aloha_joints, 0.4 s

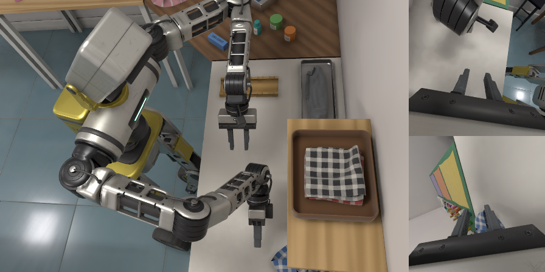R joints 86 5 -128 78 70 -97 -116, 477 -173 80, 20 -74 -64, -17 61 -77, 34. L joints 84 54 -96 130 78 -52 3, 349 69 183, 13 -51 -85, -97 -25 0, 34. Torso joints 445. Base. Camera 592 -376 1222, -30 38 -88, 92 34 -17
[1.458, 0.936, -1.682, 2.276, 1.363, -0.907, 0.045, 0.31, 1.509, 0.080, -2.228, 1.353, 1.227, -1.694, -2.023, 0.31, 0.445, 0.000, 0.000, 0.000]

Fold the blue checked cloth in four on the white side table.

[1.400, 0.951, -1.702, 2.264, 1.304, -0.843, 0.024, 0.31, 1.434, -0.020, -2.214, 1.015, 1.109, -1.587, -2.301, 0.31, 0.444, 0.000, 0.000, 0.000]
